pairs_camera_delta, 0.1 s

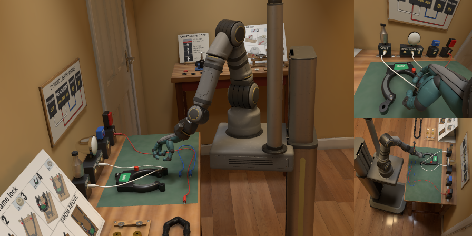R -58 155 1449, -24 96 -11, -76 -11 63, 11, tips 14 23 91, 15 56 92, 5 36 62. Base. Camera 738, -8 -93 -35

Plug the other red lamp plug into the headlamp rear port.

position x=+19 y=+16 z=-32 rotation rx=-0.6 ry=-10.7 rz=-2.9 grip=+1 thumb thumb_x=+0 thumb_y=+0 thumb_z=+0 index index_x=-1 index_y=+0 index_z=+0 middle middle_x=+0 middle_y=+0 middle_z=+0 | base forward=+0 left=+0 turn_left=+0.0
